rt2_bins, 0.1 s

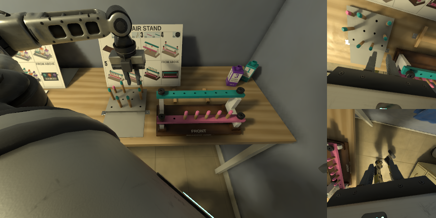R 326 -203 232, 0 0 -100, -47 -88 0, 42. L 341 377 161, 0 0 -100, 61 -79 0, 27. Base. Head 37 53. Camera 99 45 492, 49 37 -79, 60 -80 0

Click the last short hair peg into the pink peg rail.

0 128 128 128 128 128 128 158 126 147 123 128 128 128 193 128 128 128 128 128
